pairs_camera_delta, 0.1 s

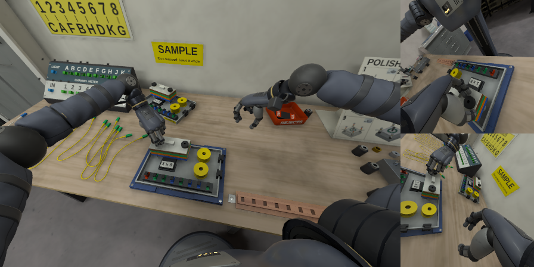R 167 -42 520, 0 67 74, -71 -53 47, 40, tips 14 19 124, 24 74 125, 6 74 125, -10 40 66, -21 39 60. L -187 24 575, 0 67 74, -72 -52 46, 36, tips 15 -21 125, 24 -73 126, 6 -73 125, -10 -40 65, -21 -40 59. Base. Head -15 48. Camera 1333, 0 -67 -74

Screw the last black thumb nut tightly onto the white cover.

R: position x=+0 y=+0 z=+0 index index_x=+0 index_y=+0 index_z=+0 middle middle_x=+0 middle_y=+0 middle_z=+0 ring ring_x=+0 ring_y=+0 ring_z=+0 little little_x=+0 little_y=+0 little_z=+0 | L: position x=-1 y=+0 z=+0 rotation rx=+0.0 ry=-14.4 rz=-16.0 grip=+1 thumb thumb_x=+0 thumb_y=+0 thumb_z=+0 index index_x=+0 index_y=+0 index_z=+0 middle middle_x=+0 middle_y=-1 middle_z=+0 ring ring_x=+0 ring_y=+1 ring_z=+0 little little_x=+1 little_y=+0 little_z=+1 | base forward=+0 left=+0 turn_left=+0.0
